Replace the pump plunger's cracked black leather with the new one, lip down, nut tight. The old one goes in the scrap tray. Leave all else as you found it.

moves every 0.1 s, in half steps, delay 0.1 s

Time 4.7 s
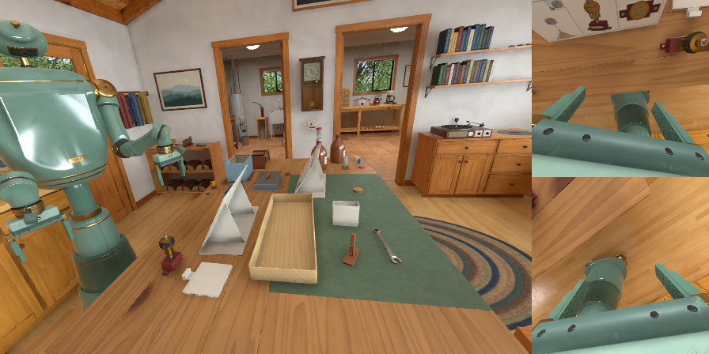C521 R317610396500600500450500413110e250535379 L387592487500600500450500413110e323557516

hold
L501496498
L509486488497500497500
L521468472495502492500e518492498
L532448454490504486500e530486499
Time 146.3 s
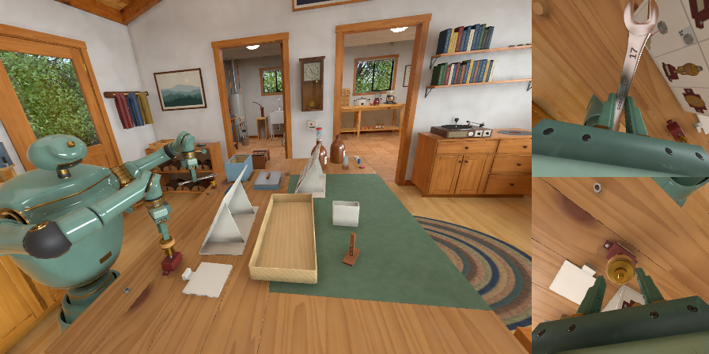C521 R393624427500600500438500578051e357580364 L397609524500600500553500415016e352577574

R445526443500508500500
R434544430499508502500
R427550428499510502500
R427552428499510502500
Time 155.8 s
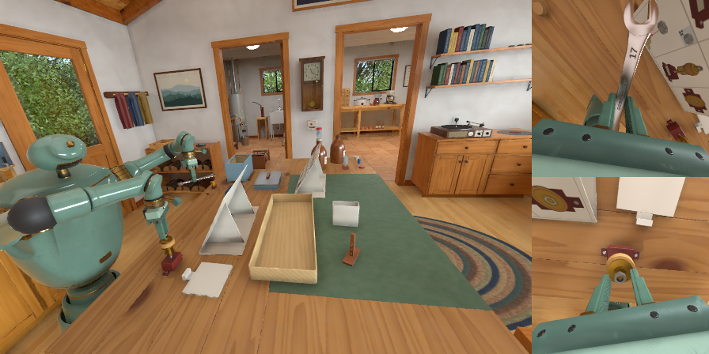C521 R394626428500600500536500407033e355569367 L397609524500600500553500415016e352577574

R497498501500386500500
R500500500500386500500
R500500500500386500500
R497500501500384500500
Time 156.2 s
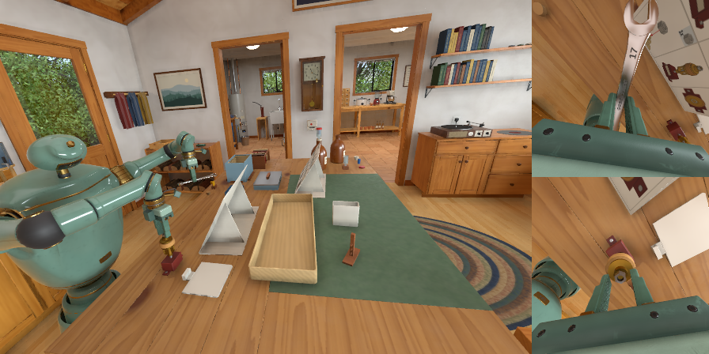C521 R394626428500600501595500469033e358578366 L397609524500600500553500415016e352577574

R497500501498384499500
R498500499499386497500e508548507
R498500499500386500500
R500500500500386500500
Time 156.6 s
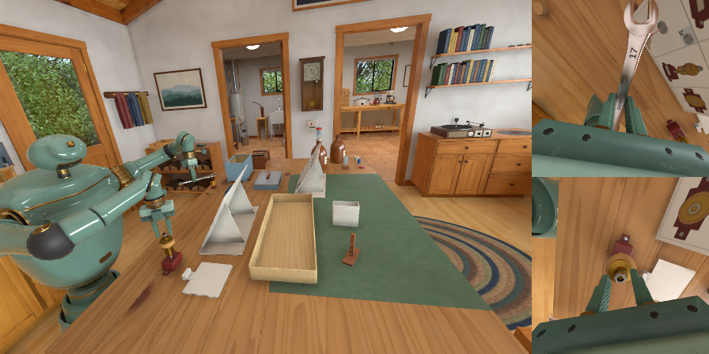C521 R394626428500600500584500555033e359588368 L397609524500600500553500415016e352577574

R500498500500386500500
R497498501500386500500e502526507
R497500501500386500500e499510502
R498500499500384500500e499498497
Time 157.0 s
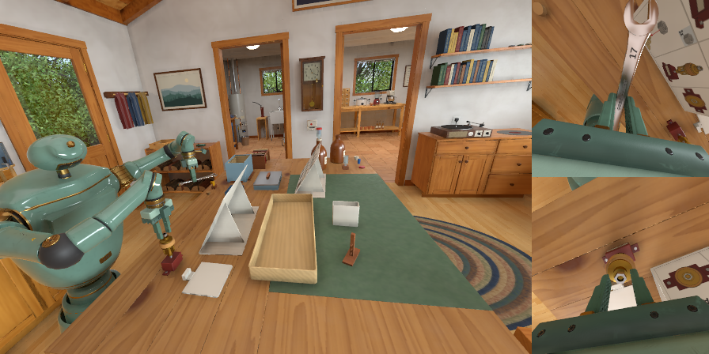C521 R394626429500600500511500599033e360593369 L397609524500600500553500415016e352577574

R498500499500384500500e499500497
R500498500500396500500e500502500
R500498500500418500500e499500497
R498498499500440500500
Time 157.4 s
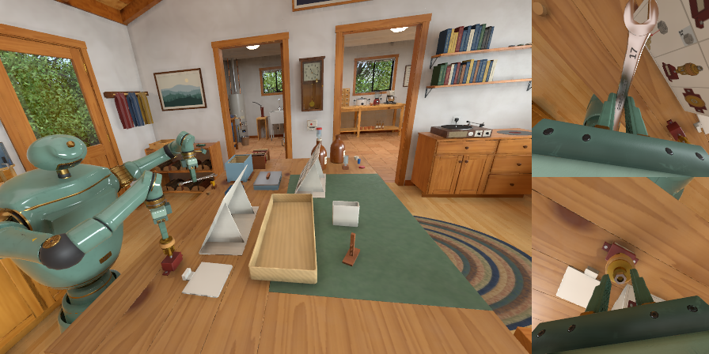C521 R394626428500600500434500575033e360593369 L397609524500600500553500415016e352577574

R498498499502462501500e499502497
R498500499502480501467
hold
hold
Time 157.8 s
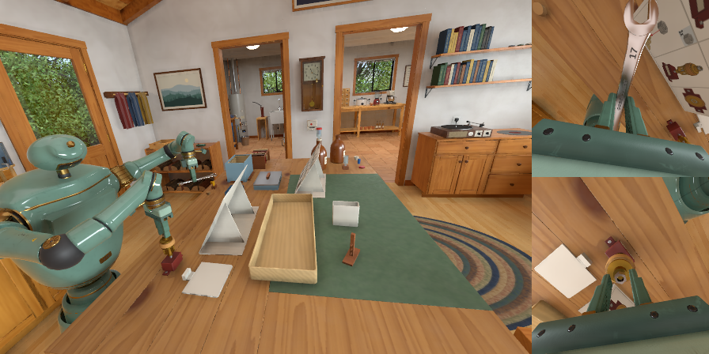C521 R394626428500600500417499556016e360594369 L397609524500600500553500415016e352577574

hold
R498500499500526500500
R498500499498572499500
R498500499498604499500
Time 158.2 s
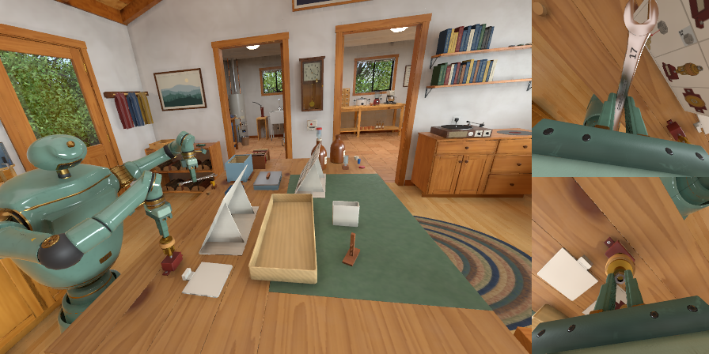C521 R394626428500600500434500575016e359591368 L397609524500600500553500415016e352577574

R498500499500612500500
R498500499498614499500
R498500499498614499500
R498500499500614500500
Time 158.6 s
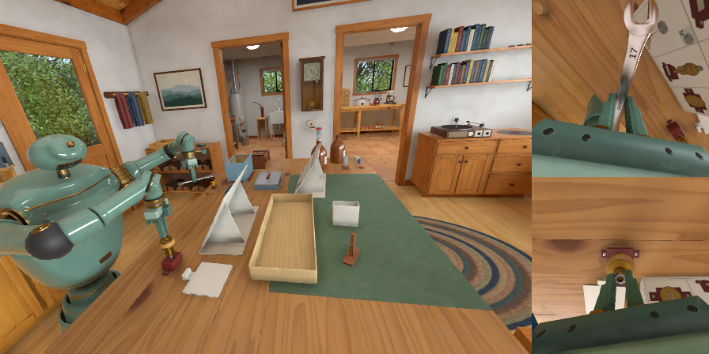C521 R394626429500600500515500599016e358581366 L397609524500600500553500415016e352577574

R498500499499614502500
R498500499499612502500
R498500499500612500500
R498500499500612500500
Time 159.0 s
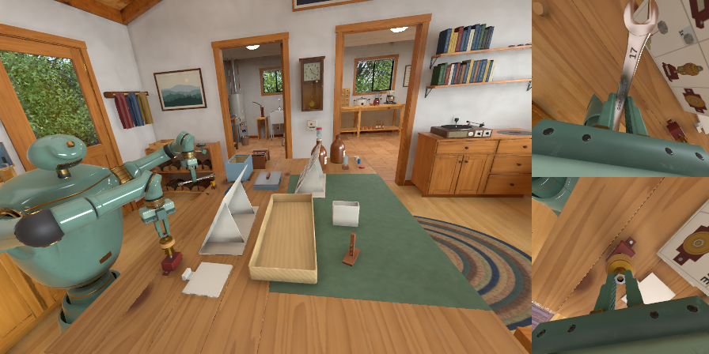C521 R394626429500600500586499552016e356571367 L397609524500600500553500415016e352577574

R498500499499612502500
R498500499499612502500
R499500497500614500500
R499500497497614501500
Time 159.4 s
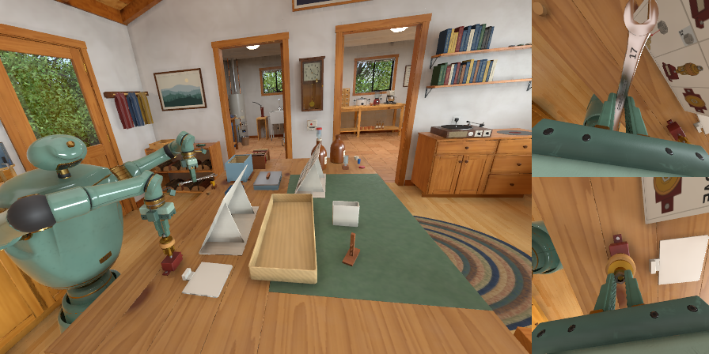C521 R394626429500600501595500467016e354562369 L397609524500600500553500415016e352577574

R499500497497612501500
R498500499500612500500
R499500497500612500500
R499500497498612499500e494484511
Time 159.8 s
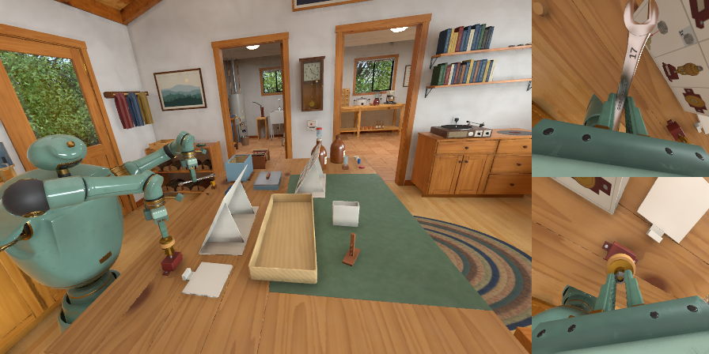C521 R394626429500600501536501407016e351553374 L397609524500600500553500415016e352577574

R498500499498612499500e499498502
R498500499500612500500e501502498
R498500499500612500500e501502498
R498500499500614500500e499498502
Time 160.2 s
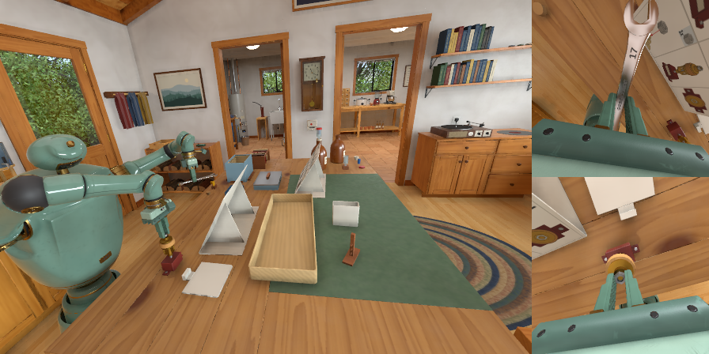C521 R394626429500600500452500412016e351553374 L397609524500600500553500415016e352577574

R498500499500614500500e495488509
R498500499500586500500
R498500499500540500500
hold
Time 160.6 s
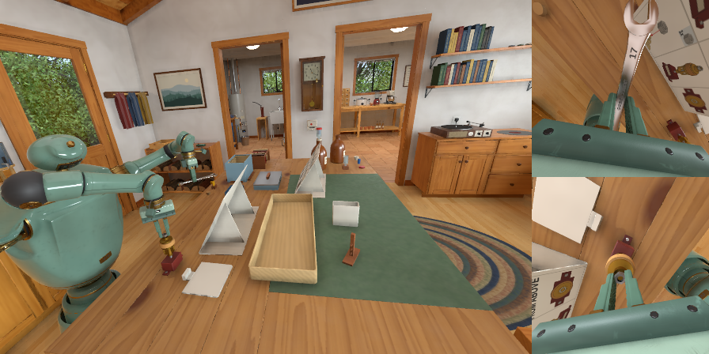C521 R394626429500600500410500456016e349550376 L397609524500600500553500415016e352577574

hold
R498500499500500500517
hold
hold
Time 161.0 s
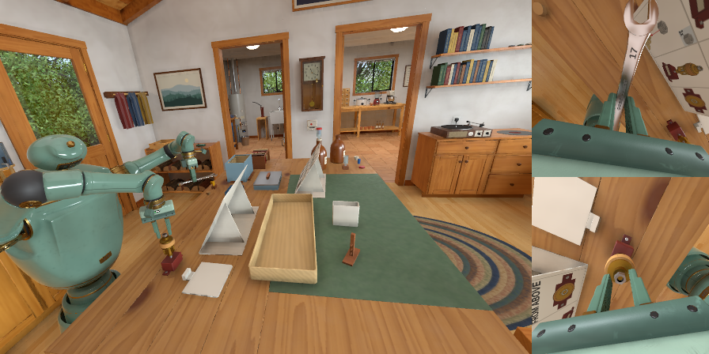C521 R394627428500600500410500457033e349550376 L397609524500600500553500415016e352577574

hold
R498498499500490500500
R498498499500450500500
R498498499500408500500
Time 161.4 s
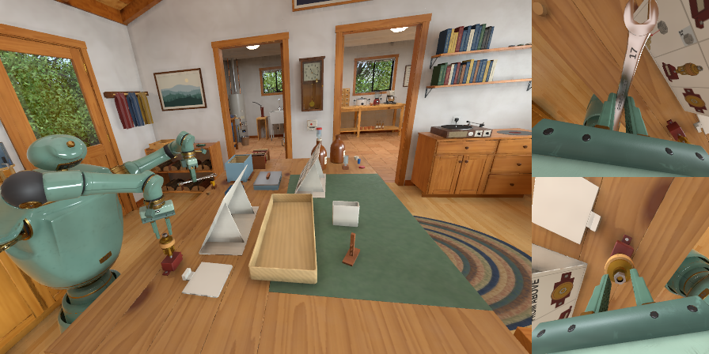C521 R394626428500600500418500442033e350552374 L397609524500600500553500415016e352577574

R500500500500388500500
R500500500500384500500
R497500501500386500500
R498500499500386500500
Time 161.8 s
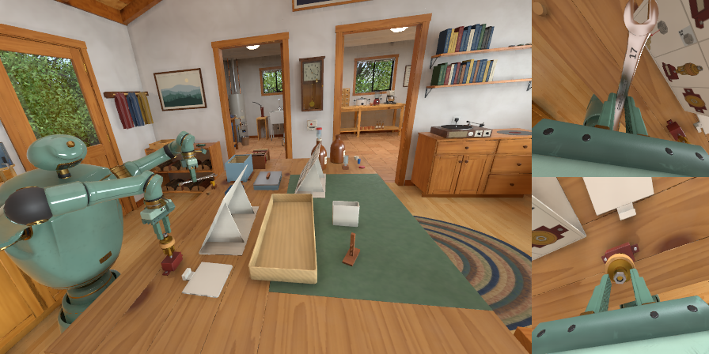C521 R394626428500600500492500400033e354562369 L397609524500600500553500415016e352577574

R498500499500384500500
R500500500500386500500
R499500502500386500500
R497498501498384499500
